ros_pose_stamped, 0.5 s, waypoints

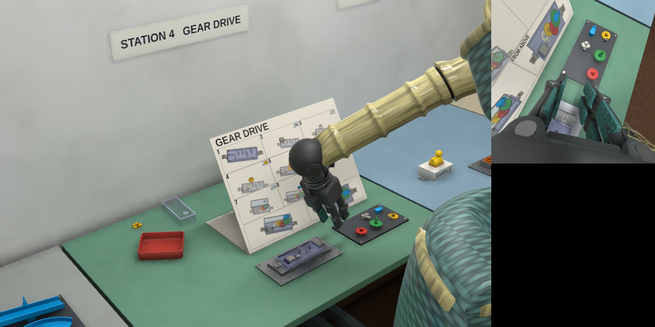R 716 21 81, 29 -39 -88, -83 -56 -2, 32. Camera -513 490 900, 87 -18 -46, -21 -98 -3
pose: {position: {x: 0.7156, y: 0.0210, z: 0.0810}, orientation: {x: 0.853, y: -0.457, z: 0.226, w: 0.108}}
gripper: {position: 0.0319}

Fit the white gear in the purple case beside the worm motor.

pose: {position: {x: 0.7984, y: -0.1096, z: 0.0680}, orientation: {x: 0.910, y: -0.393, z: 0.130, w: 0.030}}
